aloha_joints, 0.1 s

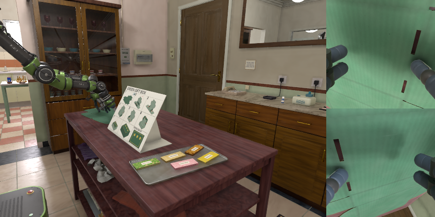R joints -11 34 45 -21 -51 -81, 744 -72 35, 32 46 -83, -41 85 32, 80, tips 0 -49 146, 12 48 147, -12 48 147. L joints -13 37 43 -22 -80 -57, 706 89 37, 27 -30 -91, -17 92 -36, 76, tips 0 46 146, 12 -47 147, -12 -47 147. Torso joints 694. Base. Camera 252 -1503 431, 54 81 -24, 84 -55 1
[-0.220, 0.650, 0.758, -0.387, -1.396, -0.990, 0.60, 0.000, 0.046, 0.146, 0.012, -0.047, 0.147, -0.012, -0.047, 0.147, -0.186, 0.594, 0.782, -0.371, -0.898, -1.415, 0.63, 0.000, -0.049, 0.146, 0.012, 0.048, 0.147, -0.012, 0.048, 0.147, 0.694, 0.000, 0.000, 0.000]

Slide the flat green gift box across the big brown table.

[-0.221, 0.538, 0.936, -0.370, -1.450, -1.041, 0.65, 0.000, 0.052, 0.146, 0.012, -0.048, 0.147, -0.012, -0.048, 0.147, -0.200, 0.479, 0.965, -0.356, -0.990, -1.408, 0.64, 0.000, -0.049, 0.146, 0.012, 0.047, 0.147, -0.012, 0.047, 0.147, 0.693, 0.000, 0.000, 0.000]
